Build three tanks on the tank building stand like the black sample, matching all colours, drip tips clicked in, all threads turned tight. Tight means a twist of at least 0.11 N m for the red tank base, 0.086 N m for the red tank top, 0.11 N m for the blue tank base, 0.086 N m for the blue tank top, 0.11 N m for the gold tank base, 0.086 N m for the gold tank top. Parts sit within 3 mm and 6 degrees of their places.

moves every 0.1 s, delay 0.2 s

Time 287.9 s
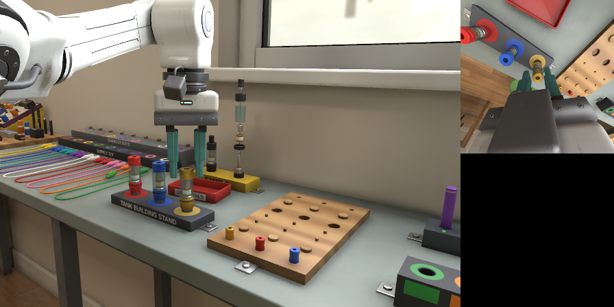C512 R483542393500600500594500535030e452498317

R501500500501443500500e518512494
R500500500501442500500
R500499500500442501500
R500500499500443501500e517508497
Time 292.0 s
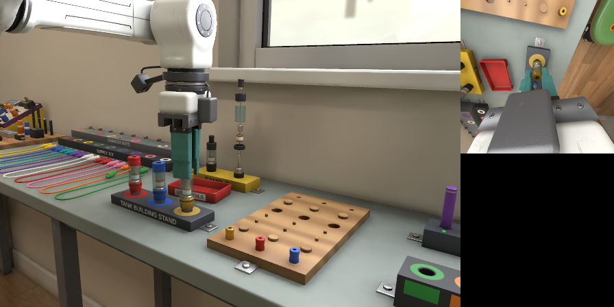C512 R483542393499600500453500412021e434475327

R500500500500558500508e494481509
R500500500500554500500
R500500500500535500500
R500499500
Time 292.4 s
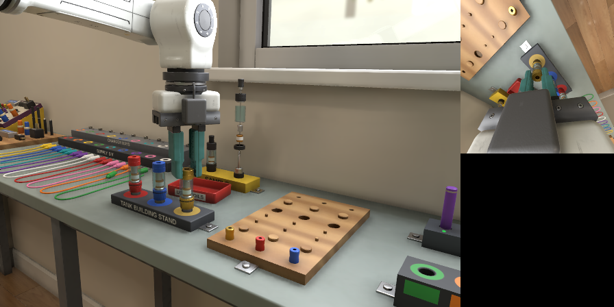C512 R483542393500600500403500474027e431468330

hold
hold
hold
hold
hold
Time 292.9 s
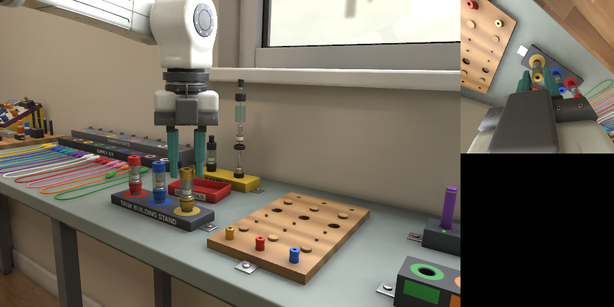C512 R483542393500600500401500485029e431467331

R500500500500477500500
R500500500500454500500
R500500499500443500500
R500500499500442500500e505515493
R500500500500442500500
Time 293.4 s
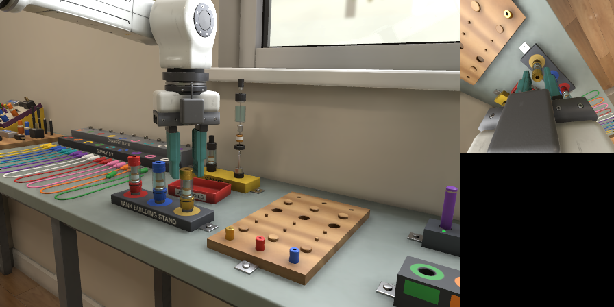C512 R483542393500600500416500446029e432472329

R500499500500442501500
R500499500500442501500
R500500500500443501500
R500500500500443500500
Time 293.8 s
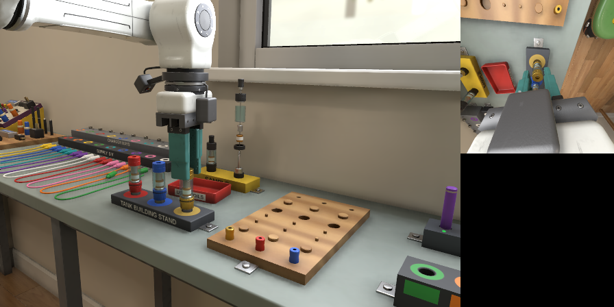C512 R483542393500600500484500401029e436479325

R500500500501442500500
R500500500501442501500e511517492
R501500500500442501500
R501500500500443500500
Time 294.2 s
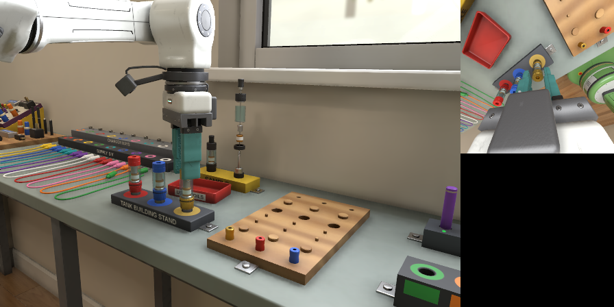C512 R483542393500600500563500422029e441487322

R500500499500443500500
R499500499500442501500e516516492
R500500500500442501500
R501499500501443500500
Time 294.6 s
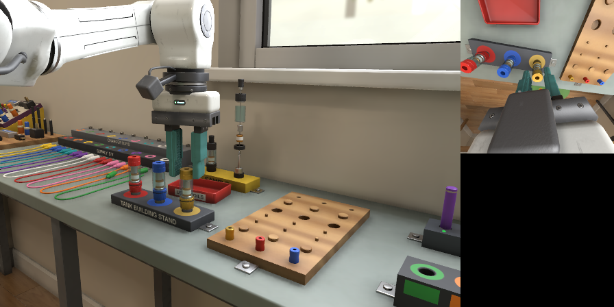C512 R483542393500600500600500494029e447494319

R501499500501443500500e518514493
R500500500500442501500
R500500500500442501500
R500500499500442500500e518511495
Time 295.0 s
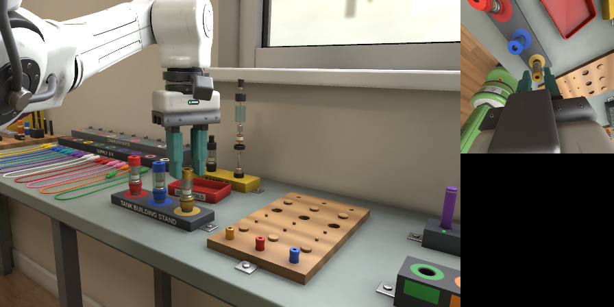C512 R483542393500600500571500570029e455500316

R500500500500443500500
R500500500500443500500
R501500500501442501484e516508496
R500499500501442501500
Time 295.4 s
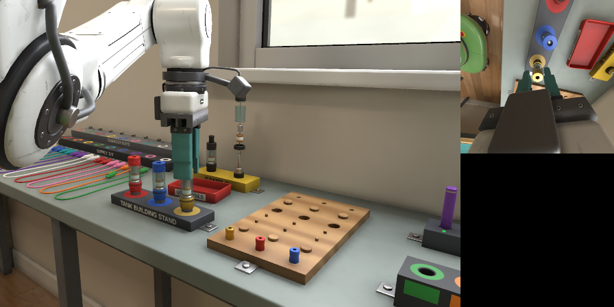C512 R483542393500600500496500600029e464504315

R500499500500446501500
R500500500500466500500
R500500500500487500500
hold
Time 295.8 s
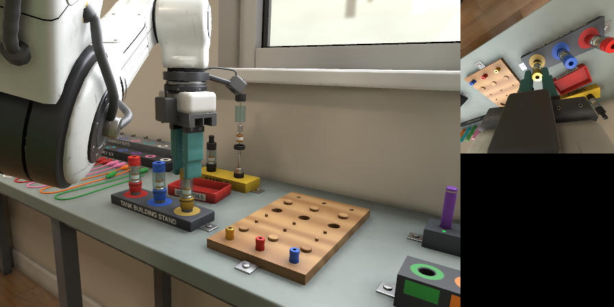C512 R483542393500600500426500568021e469507314

hold
hold
hold
R500500500500522500500e492498501
R500500500500545500500
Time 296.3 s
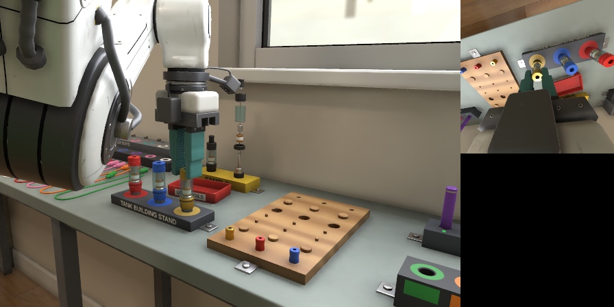C512 R483542393500600500423500564021e469507314

R500500500500555500500
R500500500500555500500e484492502
R500500500500555499500
R500500500500555499500
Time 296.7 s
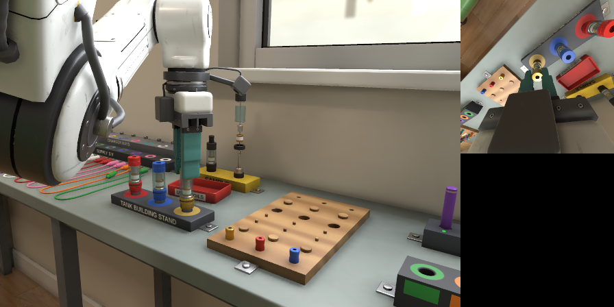C512 R483542393499600500474500596021e463505315

R500500500500555500500e481490505
R500500500500555500500
R500500500500555500500
R500500500500555500500e482486507
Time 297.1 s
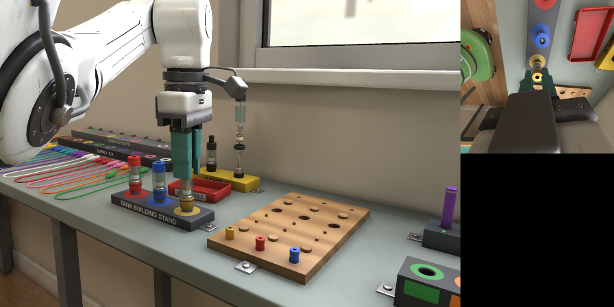C512 R483542393500600500551500586021e456501316

R500500500500555500500
R500500500500555500500
R500500500500555500500e482484509
R500500500500555500500
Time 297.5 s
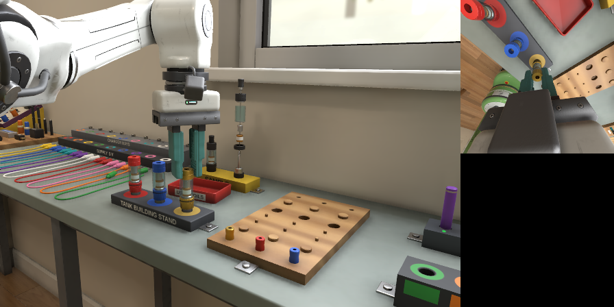C512 R483542393500600500597500524021e448495318

R500500500500555500500
R500500501500555500500
R500500500500555500500
R500500500500555500500e486480510
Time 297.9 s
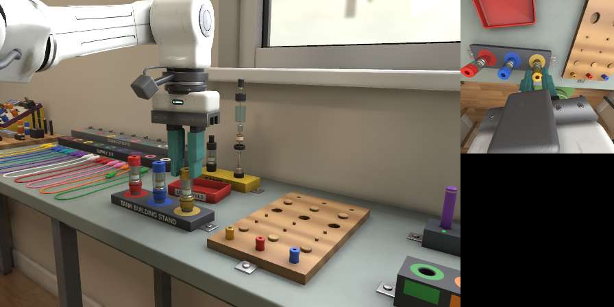C512 R483542393500600500585500447021e442488321

R500500500500555500500
R500500500500555500500
R500500500500556500500
R500500500500556500500
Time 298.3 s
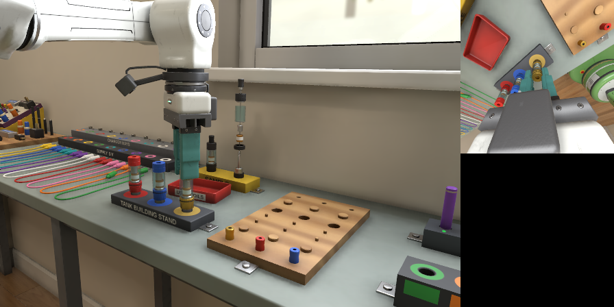C512 R483542393500600500522500403021e436480325

R500499500500556500500
R500499500500556500500
R500499500500556500500e493480509
R500499500499552500500
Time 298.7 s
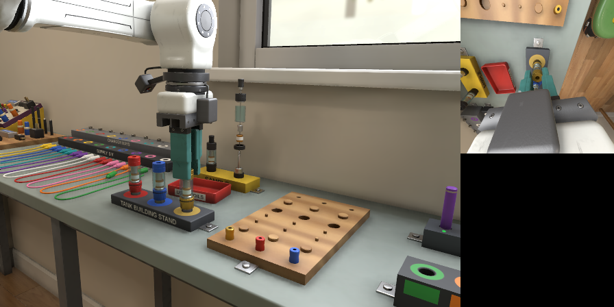C512 R483542393500600500445500416021e433474328

R499499500499534500500
hold
R500499500500503500500
hold
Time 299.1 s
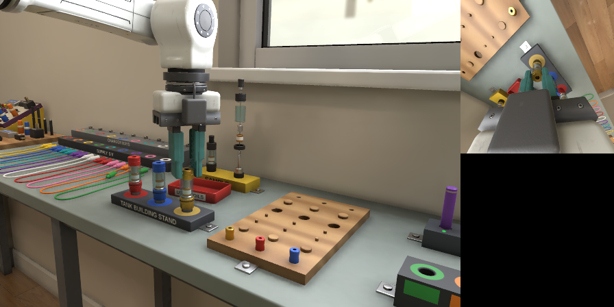C512 R483542393500600500408500461021e431469330

hold
R500499500500500500513
hold
hold
hold
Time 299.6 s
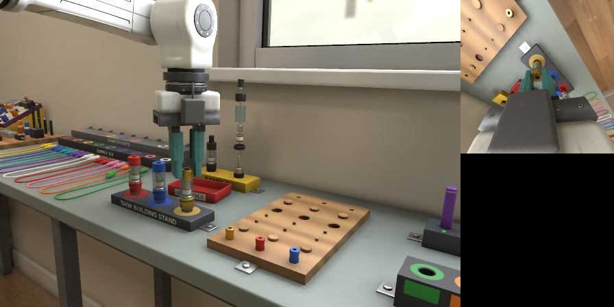C512 R483542393500600500408500461021e432469330

hold
hold
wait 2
R500489500500477500500
R502479497500454500500
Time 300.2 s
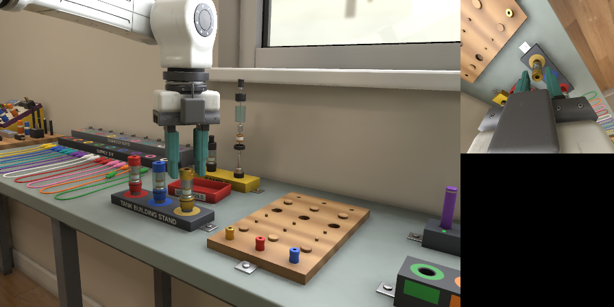C512 R483542393500600500408500461034e431469330

R513481484500445500500e503519488
R525491471500445500491
R533500462500445501500
R535506460500445501500
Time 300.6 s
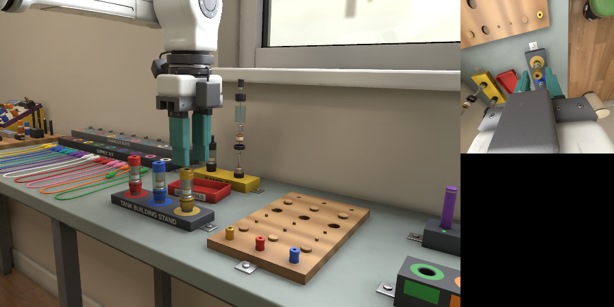C512 R489535387500600500455500410034e433476326

R535512459500444501500
R535518459500442500500
R530524465500441500500
R523529473500442500500
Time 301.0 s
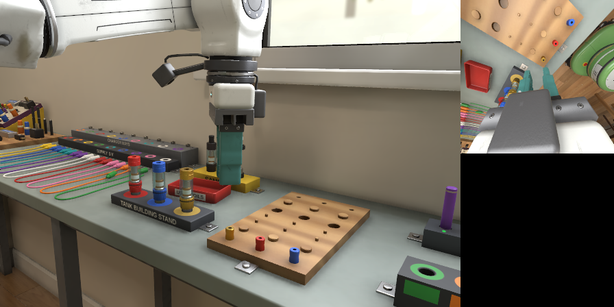C512 R504540371500600500535500406025e443493316

R514527484500459501500
R507520492500481500500
R502512498
R500505499500500500500
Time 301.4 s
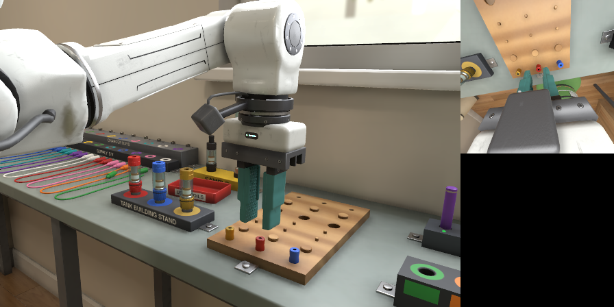C512 R511551363500600500581500441025e454505304

hold
hold
R500506500
R500512500
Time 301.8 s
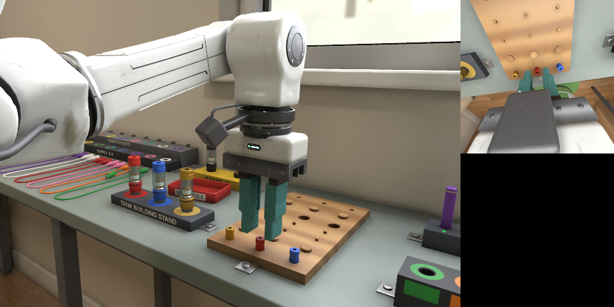C512 R511552363500600500581500441025e454505303

R500512500
R500507500
R500503500
R500501500
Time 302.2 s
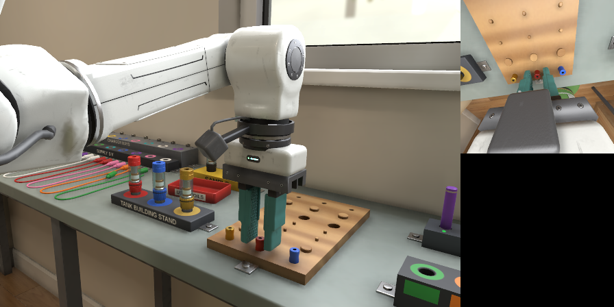C512 R511556363500600500581500441025e455506302

hold
R500500500500500500482
hold
hold
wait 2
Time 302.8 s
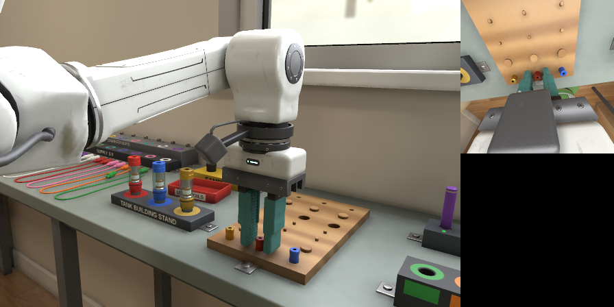C512 R511557363500600500581500441019e455506302

hold
hold
hold
R500489500
R498476501
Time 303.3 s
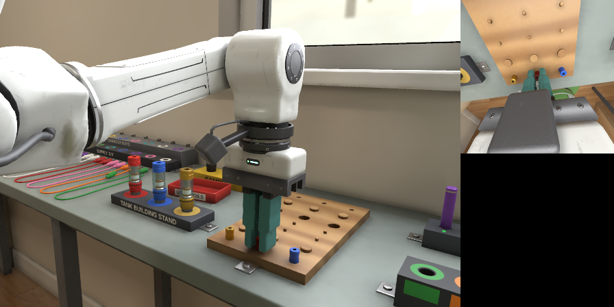C512 R511557363500600500581500441011e455506302

R490466505e488488514
R480463511e473474524
R469467518e460462529
R460474524e456454527
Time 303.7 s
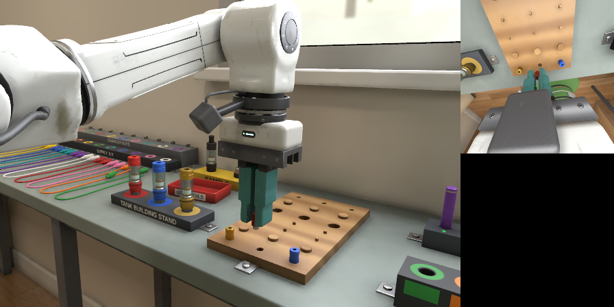C512 R507544365500600500581500441011e449500308

R456481528e462458519
R456485531e474469511
R458489534e484479507
R459492537e490482508
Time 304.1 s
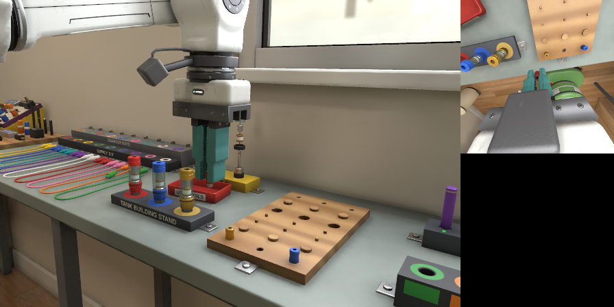C512 R489535376500600500581500441011e433484316

R461495539e494483512
R463497541e497483516
R466498543
R469499544
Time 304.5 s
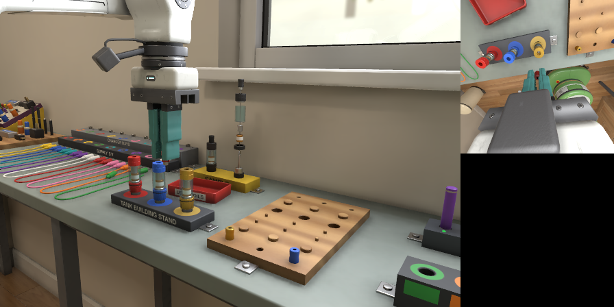C512 R472533391500600499581500441011e430476320

R473502541
R478504536
R485505526
R491506515
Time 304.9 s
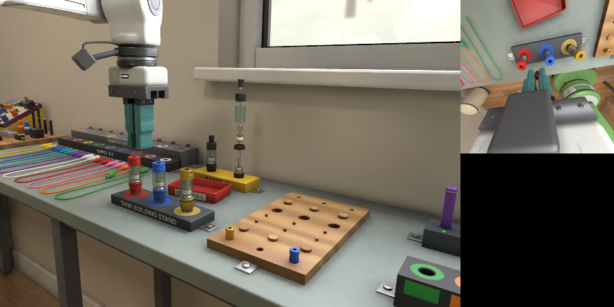C512 R460533408500600500581500441011e433471330

R495504507
hold
R500500500
hold
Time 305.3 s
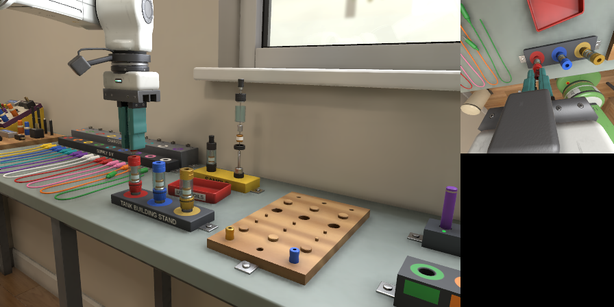C512 R457535412500600500581500441011e434470333

hold
R500501499
R500503499
R500504500
R501504500500501500500
R500505500500508500500
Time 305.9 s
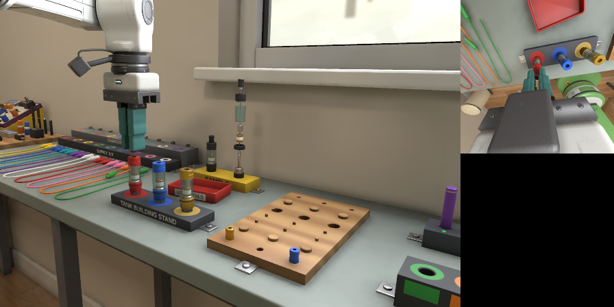C512 R457536412500600500581500441011e435470333

R500506500500515500500
R500507500500519500500
R500508500500519500500
R500509500500519500500
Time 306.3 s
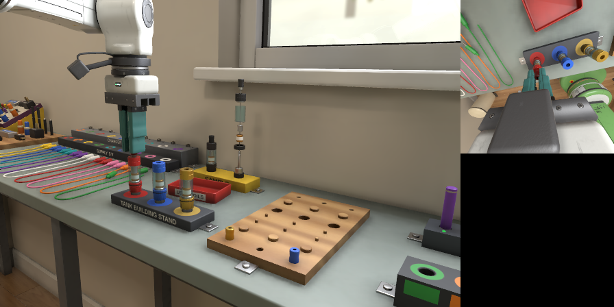C512 R457537412500600500572500430011e435470333

R500510499500520500500
R500509499500520500500
R500507500500518500500
R500507500500512501500
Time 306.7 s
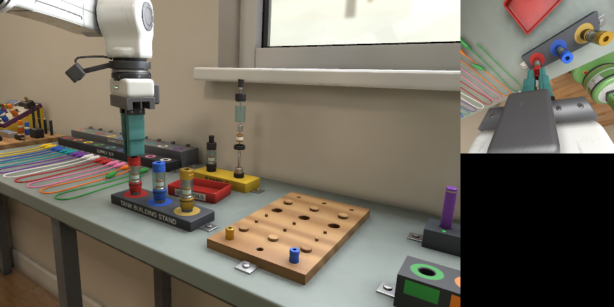C512 R457538412500600500550500413011e435469333

hold
hold
R500504500
R500501500
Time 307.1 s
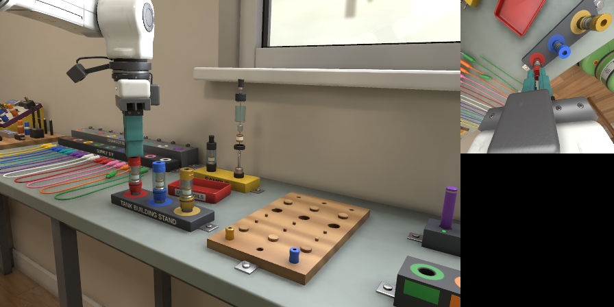C512 R457538412500600500537500407011e435469333

R500499500
R500498500
hold
hold
R500498500500500500514
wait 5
R500500499
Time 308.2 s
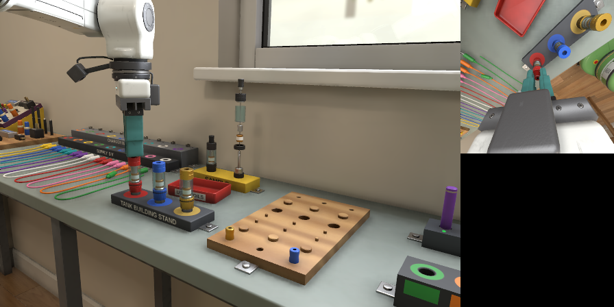C512 R457538412499600500537500407022e434469333

hold
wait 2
R500489500500497500500
R502479498500493500500
R514481486500491500500
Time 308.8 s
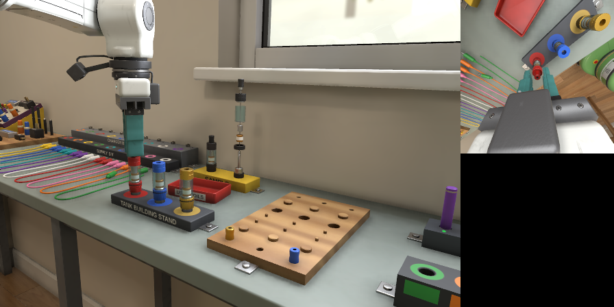C512 R457536412499600500539500408025e434469333

R529490473500492500500e493508487
R538497464500492500500e495513485
R539500462499491500500e499516485
R540502461499491499500e503518486
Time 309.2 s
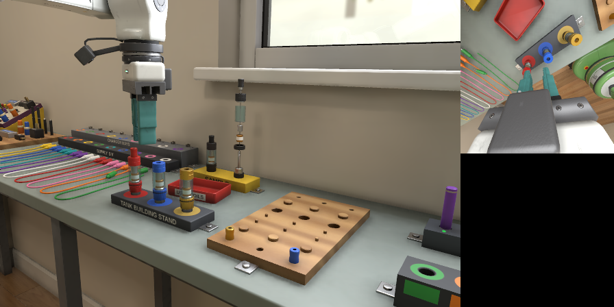C512 R467531403499600500550501413025e431471328

R541503461500492500500e505519487
R540504461500492500500e507519489
R540506462499492500500
R539507463499491500500
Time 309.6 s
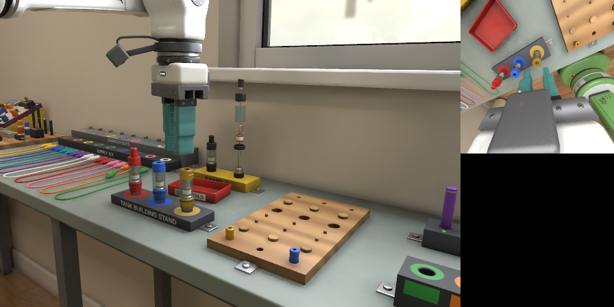C512 R485532388499600501560501420025e433479323

R540508462500491500500
R539511462500492500500e515519492
R539513463500492500500e511510499
R538517464499492500500e513510500
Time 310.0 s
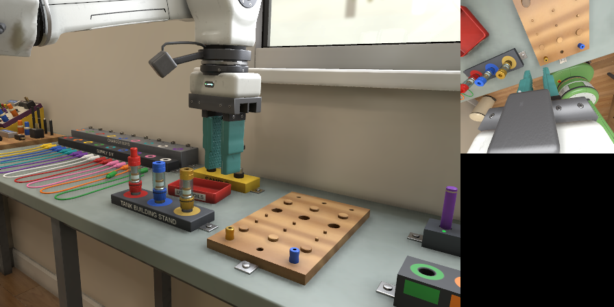C512 R502536372499600500570501428025e439487319

R536520466499492500500e517517495
R530524471500491499500e518521489
R522526478500492500500
R513523487500495500500
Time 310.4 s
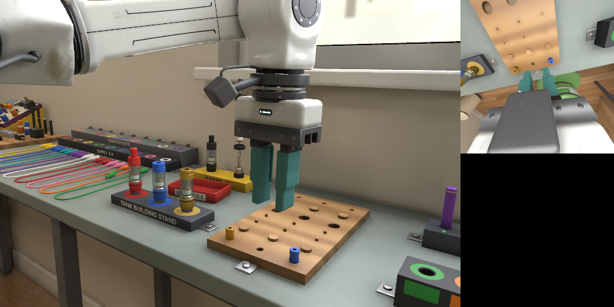C512 R518544359500600500578500438025e446494318

R506517494
R501509499
hold
hold
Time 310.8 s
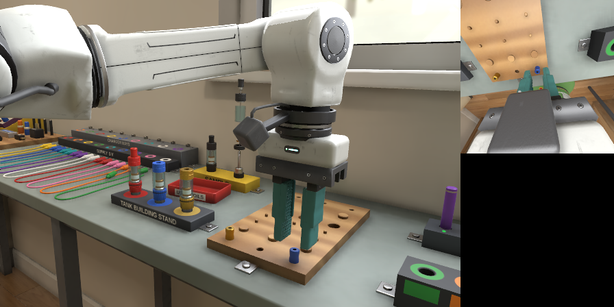C512 R521552356500600500581500441025e449497315

hold
hold
hold
R499500500
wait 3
R500506500
R500512500
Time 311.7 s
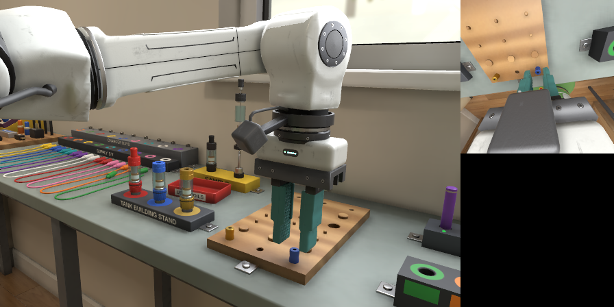C512 R521552356500600500581500441025e449497315

R500512500
R500508500
hold
hold
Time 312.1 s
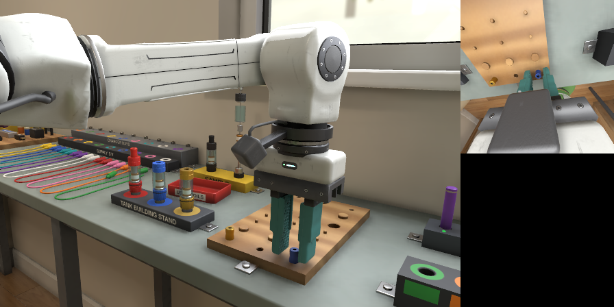C512 R521556356499600500581500441025e449498314

hold
R500500500500500500482
hold
hold
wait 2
